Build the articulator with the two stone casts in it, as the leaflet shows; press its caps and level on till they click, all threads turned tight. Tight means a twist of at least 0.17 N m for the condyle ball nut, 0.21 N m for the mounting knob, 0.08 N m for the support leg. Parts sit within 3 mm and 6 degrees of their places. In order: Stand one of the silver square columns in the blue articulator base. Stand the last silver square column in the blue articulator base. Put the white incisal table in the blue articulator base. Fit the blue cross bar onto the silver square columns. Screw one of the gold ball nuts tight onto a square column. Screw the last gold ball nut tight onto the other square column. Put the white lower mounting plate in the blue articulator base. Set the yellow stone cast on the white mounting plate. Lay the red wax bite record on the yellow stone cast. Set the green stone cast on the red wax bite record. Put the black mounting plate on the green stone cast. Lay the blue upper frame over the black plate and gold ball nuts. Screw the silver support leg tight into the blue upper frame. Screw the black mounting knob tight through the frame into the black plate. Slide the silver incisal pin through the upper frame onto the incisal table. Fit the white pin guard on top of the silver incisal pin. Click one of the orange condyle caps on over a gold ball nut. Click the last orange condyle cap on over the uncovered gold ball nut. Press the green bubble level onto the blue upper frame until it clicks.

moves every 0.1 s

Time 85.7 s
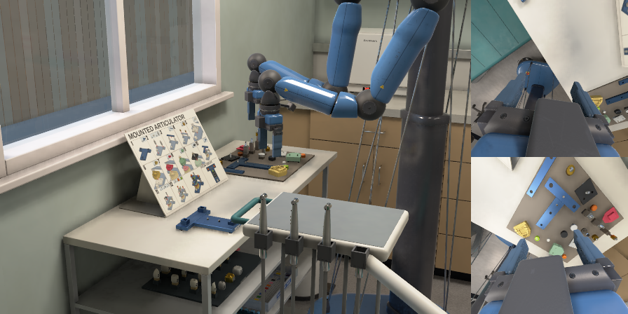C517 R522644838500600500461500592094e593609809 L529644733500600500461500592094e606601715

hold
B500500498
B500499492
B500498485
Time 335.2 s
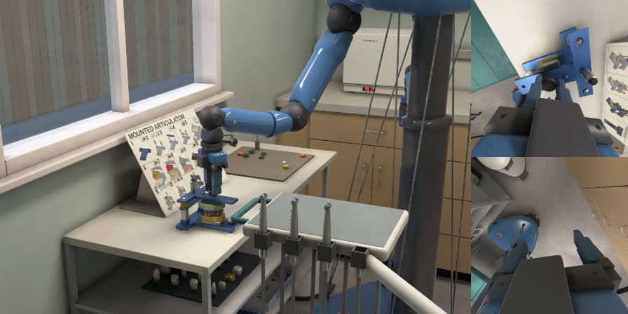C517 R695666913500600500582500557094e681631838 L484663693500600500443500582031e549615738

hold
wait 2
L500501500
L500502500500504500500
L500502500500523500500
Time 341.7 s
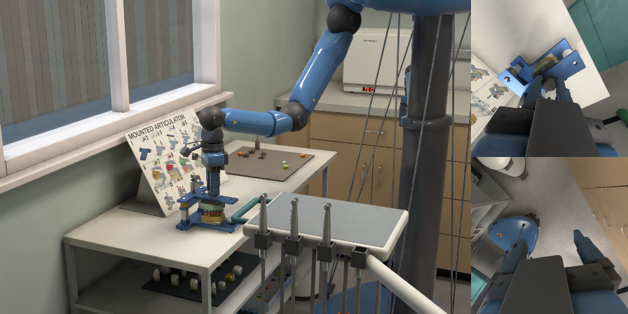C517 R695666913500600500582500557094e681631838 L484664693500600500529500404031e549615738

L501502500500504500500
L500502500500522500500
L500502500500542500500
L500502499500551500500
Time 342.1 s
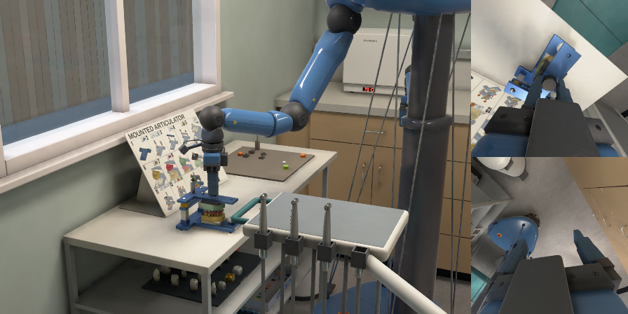C517 R695666913500600500582500557094e681631838 L484664693500600500486500401031e549615738

L500502499500553500500
L501502500500553500500
L501502500500553500500
L500502499500553499500
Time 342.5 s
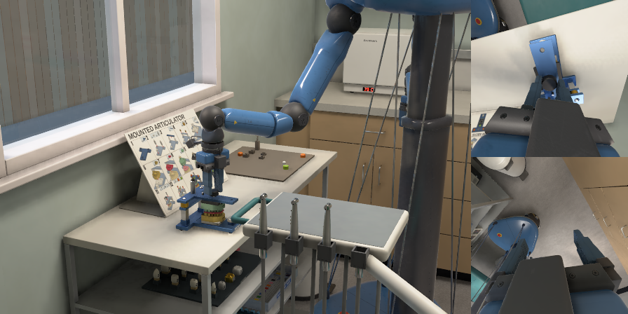C517 R695666913500600500582500557094e681631838 L484664693500600500419500442031e549615738

L500502499500553499500
L501502500500553500500
L501502500500553500500
L500502499500553499500
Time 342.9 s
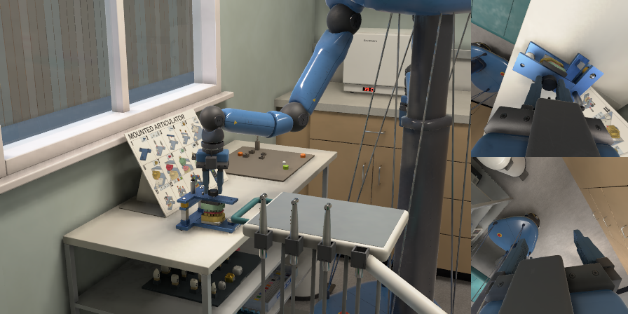C517 R695666913500600500582500557094e681631838 L484664693500600500402500519031e549615738

L500502499500553499500
L501502500500553499500
L501502500500553499500
L501503500500553499500
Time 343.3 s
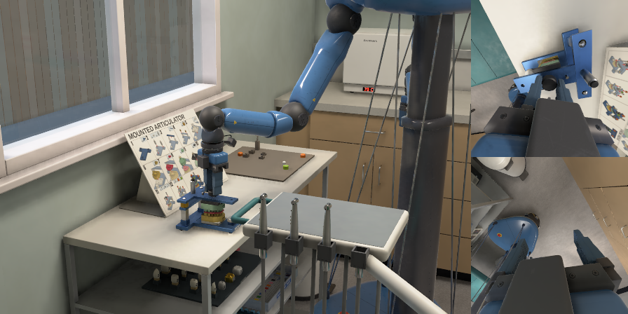C517 R695666913500600500582500557094e681631838 L484664693500600500438500578031e549615738

L501502499500553499500
L501502499500552499500
L500502499500552500500
L500502500500553500500
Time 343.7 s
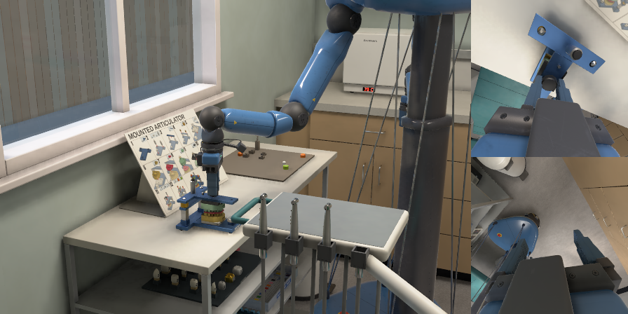C517 R695666913500600500582500557094e681631838 L484664693500600500523500597031e549615738

L500502500500553500500
L500502500500553500500
L500502500500553500500
L500502500500553500500
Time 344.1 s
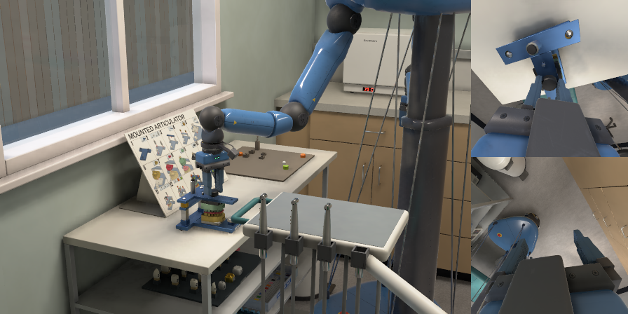C517 R695666913500600500582500557094e681631838 L484664693500600500586500551031e549615738

L500502500500553500500
L500502500500553500500
L500502500500553500500
L500502500500553500500
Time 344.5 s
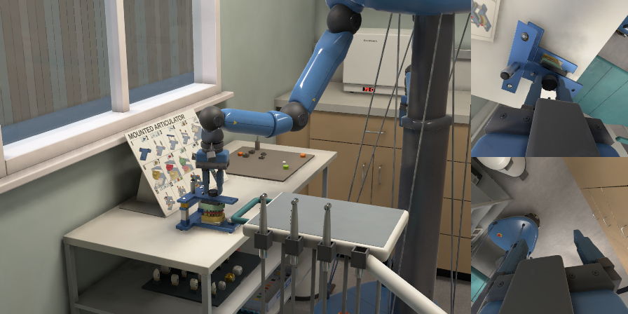C517 R695666913500600500582500557094e681631838 L484664693500600500596500473031e549615738

L500502500500550500500
L501501500500536500500
L501500500500521500510
L500500500500510500508
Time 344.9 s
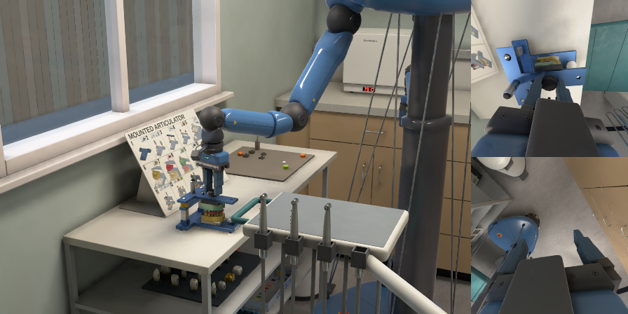C517 R695666913500600500582500557094e681631838 L484664693500600500573500432031e549615738

hold
hold
hold
hold
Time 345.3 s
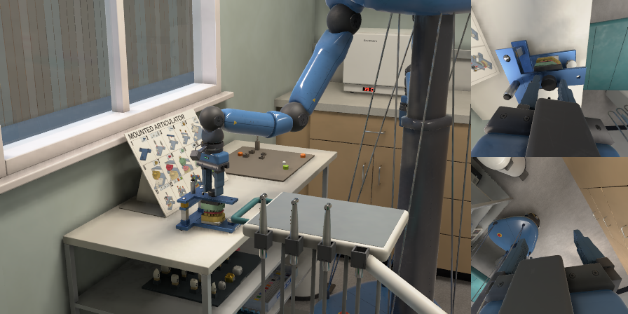C517 R695666913500600500582500557094e681631838 L484664693500600500573500431039e549615738

L500499500500496500500
L500499500500477500500
L501500500500457500500
L501500500500449500500
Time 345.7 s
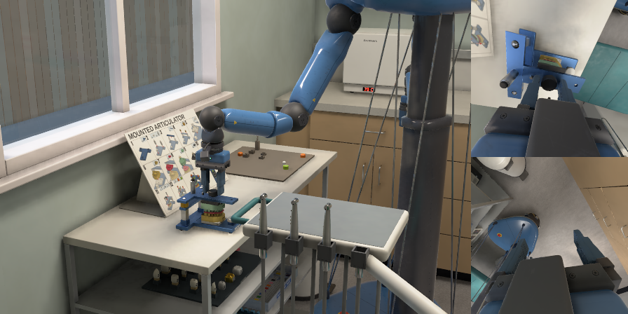C517 R695666913500600500582500557094e681631838 L484664693500600500592500460039e549615738

L500500500500447500500
L500500500500447500500
L500500500500447500500
L500500500500447500500
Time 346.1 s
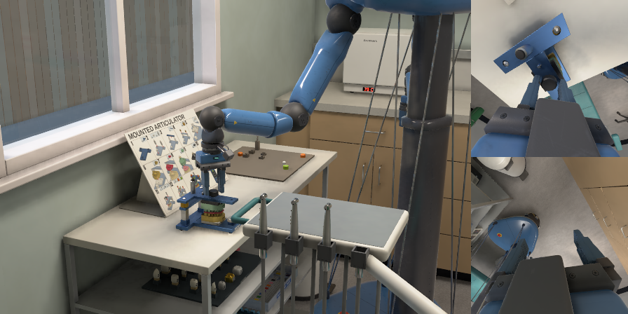C517 R695666913500600500582500557094e681631838 L484664693500600500587500549039e549615738

L500500500500447500500
L500499500500447500500
L500499500500447500500
L500500500500447500500
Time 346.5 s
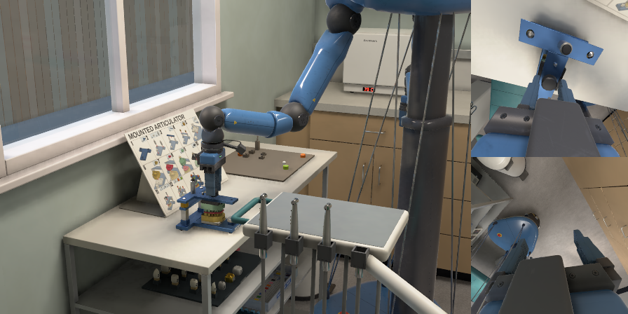C517 R695666913500600500582500557094e681631838 L484664693500600500533500594039e549615738

L500500500500447500500
L500500500500447500500
L500500500500447500500
L500500500500447500500
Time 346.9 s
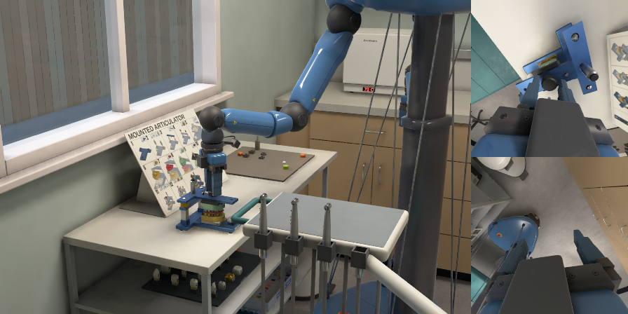C517 R695666913500600500582500557094e681631838 L484664693500600500444500583039e549615738

L500499500500447500500
L500499500500447500500
L500500499500447500500
L500500500500447500500
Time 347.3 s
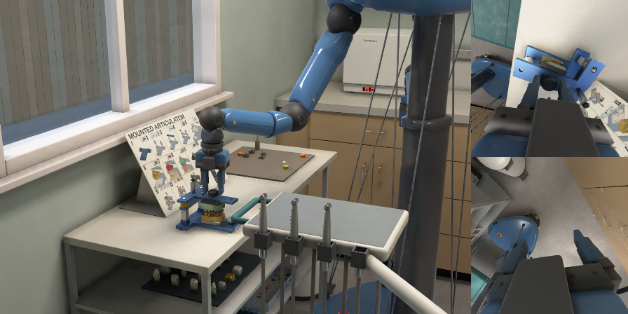C517 R695666913500600500582500557094e681631838 L484664693501600500401501516039e549615738

L500500500500447500500
L500500500500447500500
L500499500500447500500
L500499500499447500500
